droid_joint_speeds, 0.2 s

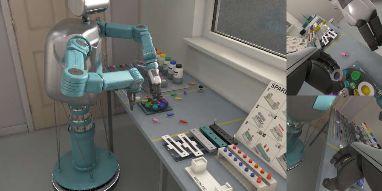R joints 67 84 -72 126 110 -58 -59, 340 -268 72, 0 0 -100, 0 100 0, 42, tips 15 18 124, 24 75 125, 7 75 125. L joints 97 -4 -99 81 75 -46 25, 454 -183 89, -1 0 -100, -39 92 0, 28, tips 15 -24 124, 24 -67 126, 6 -68 125. Torso joints 264. Base. Camera 388 -1457 725, 1 89 -45, 100 0 1

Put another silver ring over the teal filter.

[0.01, 0.01, 0.01, 0.01, 0.01, -0.01, 0.00, 0.56, 0.000, 0.000, 0.000, 0.000, 0.000, 0.000, 0.000, 0.000, 0.000, -0.40, -0.29, 0.24, -0.45, -0.33, -0.21, -0.10, 0.86, 0.000, 0.000, 0.000, 0.000, 0.000, 0.000, 0.000, 0.000, 0.000, -0.006, 0.000, 0.000, 0.00]
